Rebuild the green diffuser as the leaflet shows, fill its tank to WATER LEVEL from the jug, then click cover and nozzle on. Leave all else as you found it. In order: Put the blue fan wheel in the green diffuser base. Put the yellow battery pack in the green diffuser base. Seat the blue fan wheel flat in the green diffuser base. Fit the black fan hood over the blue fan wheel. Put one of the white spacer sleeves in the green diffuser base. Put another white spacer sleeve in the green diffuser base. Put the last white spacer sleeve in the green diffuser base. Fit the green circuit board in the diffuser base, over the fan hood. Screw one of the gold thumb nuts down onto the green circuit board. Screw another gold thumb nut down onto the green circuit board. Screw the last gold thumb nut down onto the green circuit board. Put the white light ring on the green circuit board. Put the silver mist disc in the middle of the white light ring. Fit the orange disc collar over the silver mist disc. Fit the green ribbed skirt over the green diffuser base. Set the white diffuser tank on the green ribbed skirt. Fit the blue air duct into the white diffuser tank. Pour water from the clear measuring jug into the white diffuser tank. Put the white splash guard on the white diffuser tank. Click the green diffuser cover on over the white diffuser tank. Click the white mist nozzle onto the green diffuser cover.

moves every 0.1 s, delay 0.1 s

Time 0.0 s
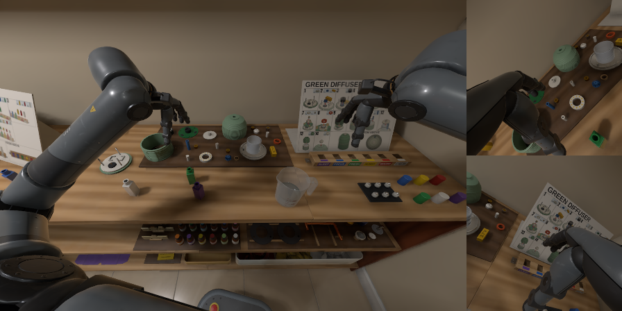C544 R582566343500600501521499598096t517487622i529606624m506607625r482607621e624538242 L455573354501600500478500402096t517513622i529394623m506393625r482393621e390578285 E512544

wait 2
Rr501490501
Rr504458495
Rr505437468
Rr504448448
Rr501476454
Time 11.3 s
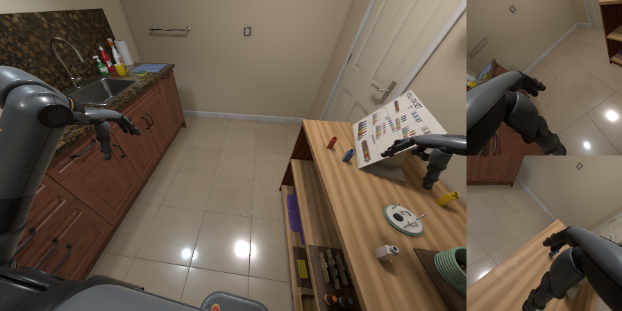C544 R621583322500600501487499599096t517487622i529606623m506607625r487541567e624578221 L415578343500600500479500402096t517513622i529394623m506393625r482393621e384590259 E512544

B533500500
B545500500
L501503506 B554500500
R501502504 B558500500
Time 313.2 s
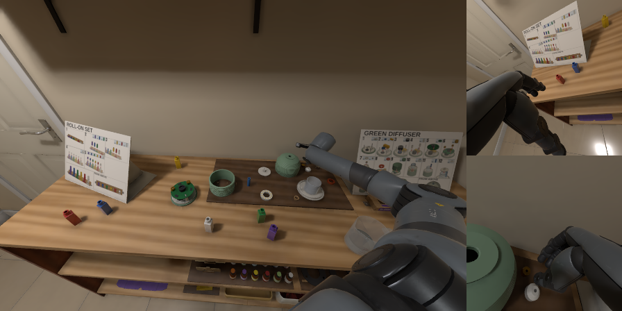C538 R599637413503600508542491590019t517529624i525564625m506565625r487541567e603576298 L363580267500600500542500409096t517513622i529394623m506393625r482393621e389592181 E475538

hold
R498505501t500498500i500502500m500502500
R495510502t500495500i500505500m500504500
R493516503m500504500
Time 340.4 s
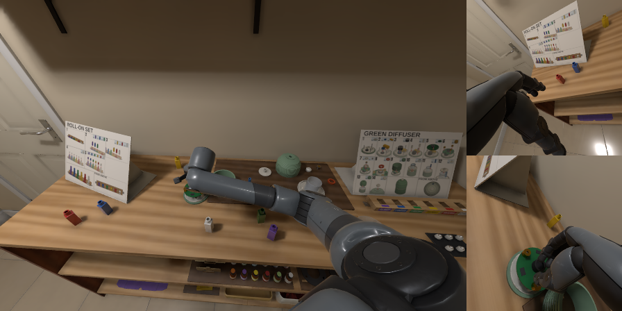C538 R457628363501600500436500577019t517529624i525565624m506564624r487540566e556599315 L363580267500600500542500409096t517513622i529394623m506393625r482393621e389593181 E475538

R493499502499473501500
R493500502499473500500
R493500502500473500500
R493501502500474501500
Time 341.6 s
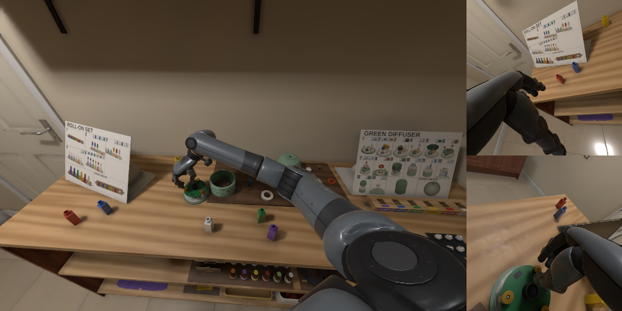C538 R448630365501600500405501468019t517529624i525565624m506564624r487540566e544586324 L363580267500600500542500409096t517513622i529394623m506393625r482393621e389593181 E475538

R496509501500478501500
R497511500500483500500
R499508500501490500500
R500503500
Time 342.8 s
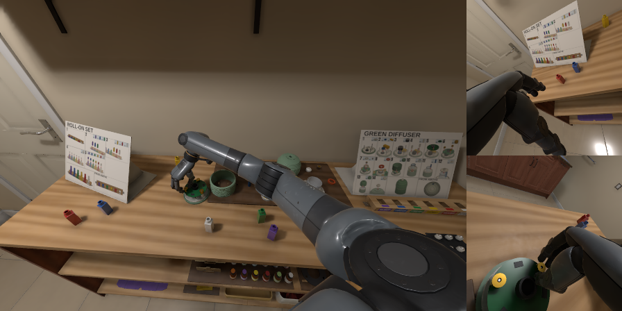C538 R446637366500600500420500440018t517530623i525565624m506564624r487540566e528582324 L363580267500600500542500409096t517513622i529394623m506393625r482393621e390593181 E475538

Rt500503500i500498500m500497500
Rt500505500i500496500m500495500
Ri500496500
Rt500504500i500500501m500495500
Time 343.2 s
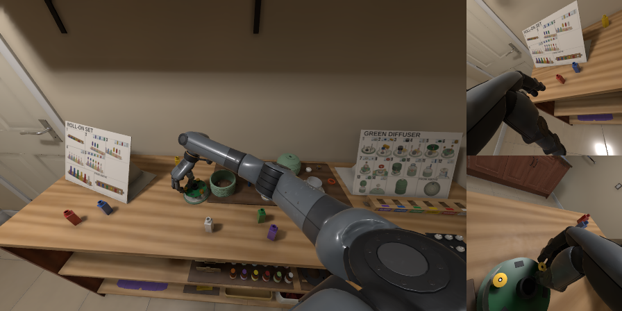C538 R446637366500600500420500440013t517533624i525563625m506561625r487540566e528582324 L363580267500600500542500409096t517513622i529394623m506393625r482393621e390593181 E475538

Rt500499500i500501500m500495500
Rm500495500
Rm500494500
Rt500501500i500498500m500496500
R501500500t500506499i500496499m500498498
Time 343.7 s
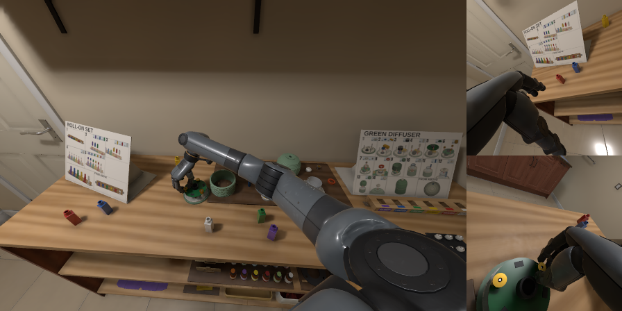C538 R446637366500600500420500440011t517532624i525563625m506555626r487540566e529582324 L363580267500600500542500409096t517513622i529394623m506393625r482393621e390593181 E475538

Rt501508498i500495499m500498497r500500497
R501500500500503500500t501508498m500497498
R501500500500520499500t501508498m500496498r500500497
R501500500500539499500t501509497i500495498m500495498r500500497e544518499
R501501499500548500500i500494498r500500497
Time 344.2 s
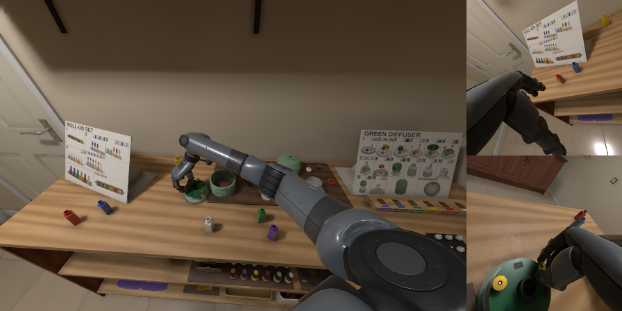C538 R446637366501600500413501451008t517534624i525563625m506555624r487540564e533584323 L363580267500600500542500409096t517513622i529394623m506393625r482393621e390593181 E475538

R500501499500548501500t501510497r500500497
R499501499501549500500t502511497i499492498m500495498r500500497
R498501499501550500500
R498500499501551500500t502512496m500496498r500501498
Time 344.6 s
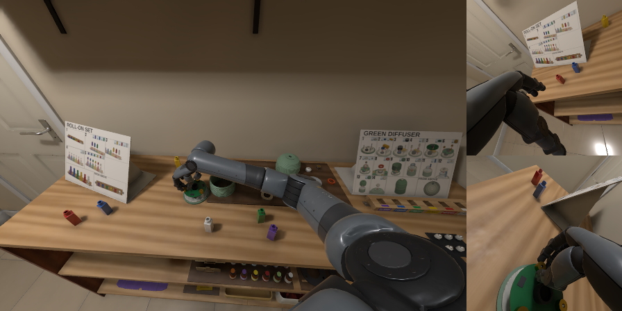C538 R446637366501600500403501522007t516535623i525562624m506554624r487541560e548592321 L363580267500600500542500409096t517513622i529394623m506393625r482393621e389593181 E475538

R498501499501553500500m500497499r500501498
R497501500501556500500
R498500501501557500500
R498500501501557499500t503513496r500501499
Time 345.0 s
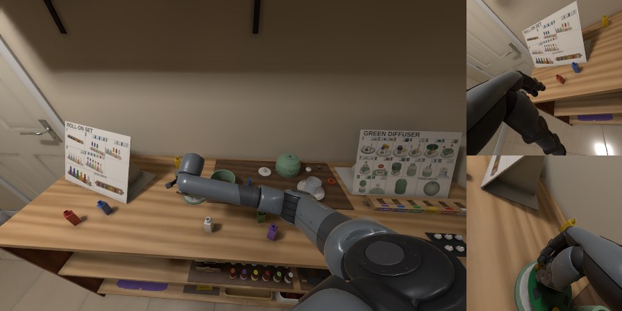C538 R446637366500600499459501591007t516534623i525561624m506554624r487541557e539603313 L363580267500600500542500409096t517513622i529394623m506393625r482393621e389592181 E475538

R498500501501556498500
R499500501501549498500
R500500500501528499500
R500500499501509499500
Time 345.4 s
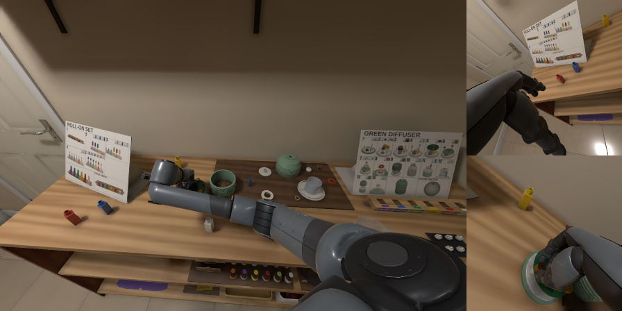C538 R446637366500600499527501596007t516534623i525562625m506554624r486542556e523603308 L363580267500600500542500409096t517513622i529394623m506393625r482393621e390592181 E475538

hold
hold
hold
Rt502508498i500495499m500498499
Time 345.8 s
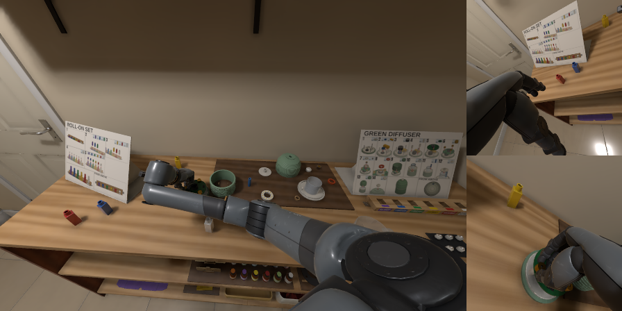C538 R445637366500600500534500594007t516535623i525562625m506554624r486542556e520602307 L363580267500600500542500409096t517513622i529394623m506393625r482393621e389592181 E475538

Rt501502500i500499500m500499500
Rt500499500i500501500m500501500
Rt500498500i500501500m500502500
Rt500498500i500502500m500502500
Rt500497500i500502500m500503500
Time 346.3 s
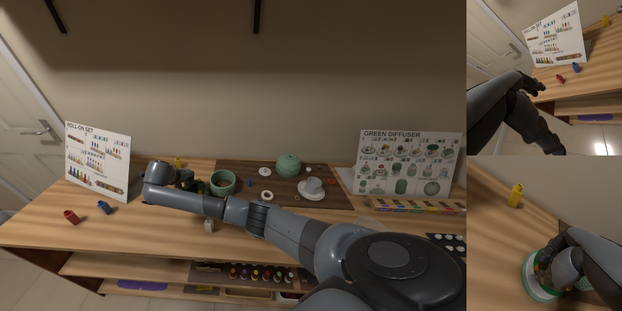C538 R445637366501600500534500594010t516533623i525564625m506555624r486542556e520602308 L363580267500600500542500409096t517513622i529394623m506393625r482393621e390593181 E475538

Rt500497500i500504500m500505500
Rm500506500
Ri500501500
Rm500505500
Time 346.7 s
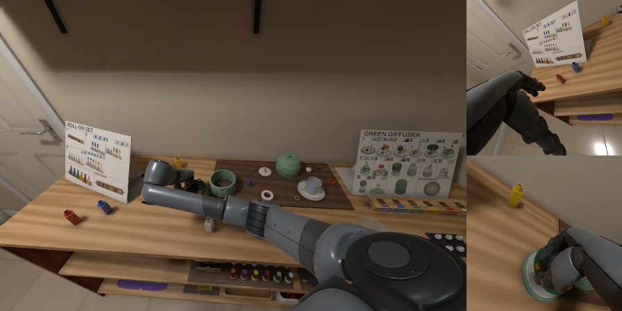C538 R445637366501600500534500594017t516530623i525568625m506559624r486542556e521602308 L363580267500600500542500409096t517513622i529394623m506393625r482393621e390593181 E475538

hold
Ri500499499
R501499501500493500500m500502501
R501498501499472500500e530504509
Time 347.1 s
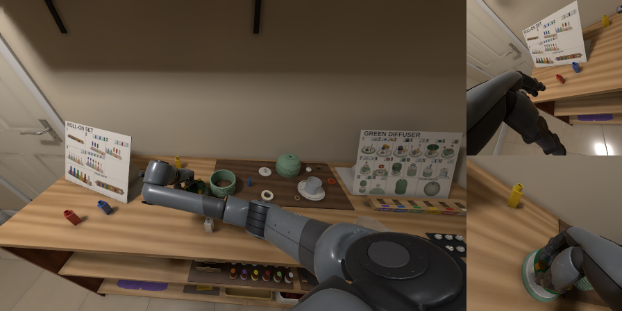C538 R446637366501600500530499595018t516530623i525567625m506562624r486542556e522602308 L363580267500600500542500409096t517513622i529394623m506393625r482393621e390593181 E475538

R501497500499453501500m500499501
R502497499499445501500m500497500
R502497498499443501500i500499501m500498500r500500501e547493514
R500497498499443501500i500498501
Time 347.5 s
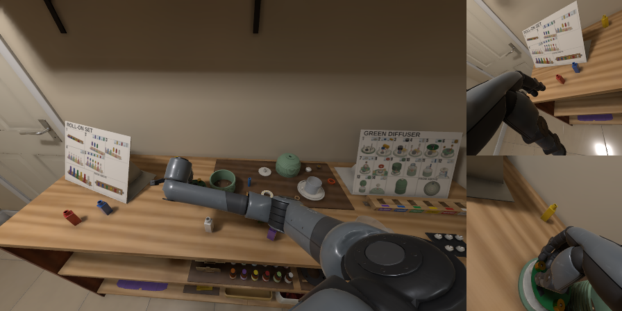C538 R446636366501600500455501589018t516530623i525568625m506561625r486542557e541602313 L363580267500600500542500409096t517513622i529394623m506393625r482393621e389592181 E475538

R499498499499444501500i500497500
R499498499499446502500i500496499
R500498500499448502500m500500499
R501498501499449501500
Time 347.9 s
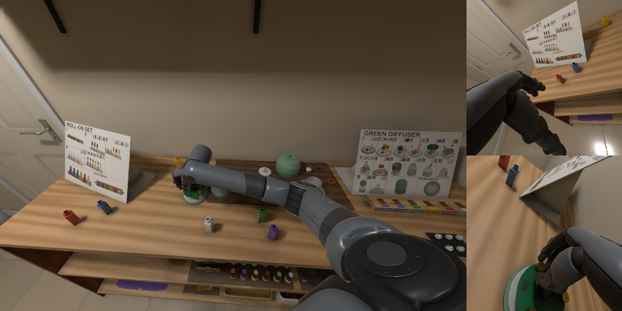C538 R446636365501600500404501528017t516530623i525566625m506561624r486542557e549593320 L363580267500600500542500409096t517513622i529394623m506393625r482393621e389592181 E475538

R501498501499449501500
R500499501499449501500
R500501501499450501500t498497500i500501500
R500502500499462501500i500501500
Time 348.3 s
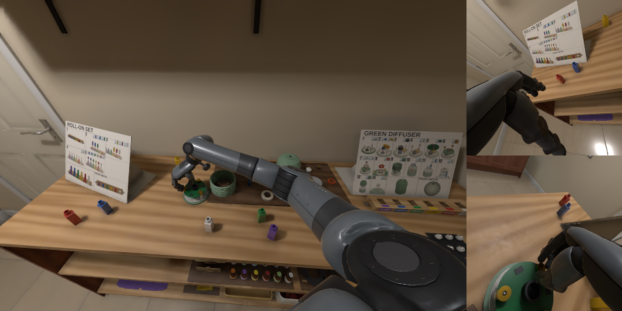C538 R446636366501600501412501453015t516532623i525565625m506561624r486542557e535583324 L363580267500600500542500409096t517513622i529394623m506393625r482393621e389592181 E475538

R501502500499483500500m500500501 L501500501
R502502500499496500500
Rt500499500
R501501500
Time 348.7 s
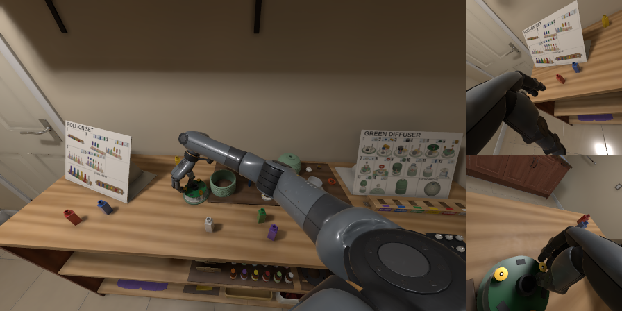C538 R446637366500600500420500440017t515530623i525565625m506561625r486542557e529581324 L363580268500600500542500409096t517513622i529394623m506393625r482393621e390592181 E475538

R500501500t501498501 L500500500
Rt502497501r500499502
Rt502503501i500495500r500498509
hold
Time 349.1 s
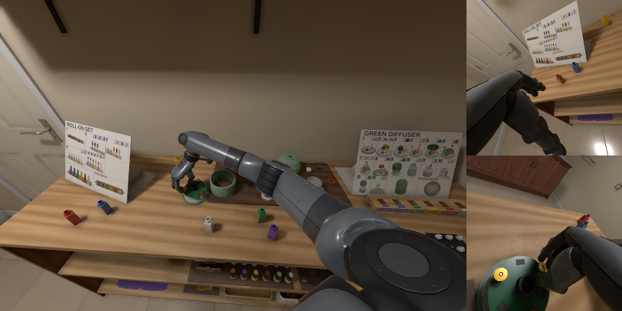C538 R446637366500600500420500440017t515530623i525565625m506561625r487542559e529581324 L363580268500600500542500409096t517513622i529394623m506393625r482393621e390592181 E475538

Rt501504501i500495500
Rt500505500i500501500
Rt500505500
Rt500503499i500496499m500498499
Rt501506498i499492498m500495498r500500499
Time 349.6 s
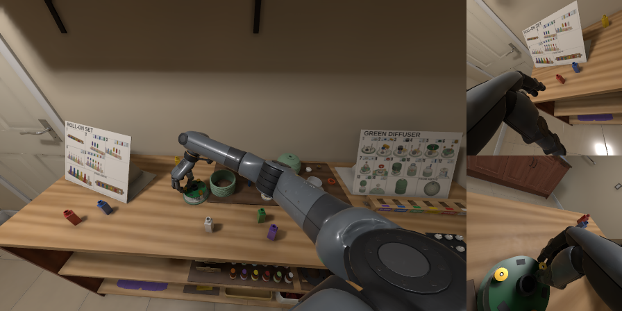C538 R446637366500600500420500440011t517535624i525564625m506561625r487540566e529581324 L363580268500600500542500409096t517513622i529394623m506393625r482393621e389592181 E475538

Rt501508497i499490498m500494498r500500497
R500500500501513499500t501510497m500494498
R501501500501533499500t501511496r500500497
R502501498500545500500t502513496m500495498r500500497
R501501498500549500500e538528487
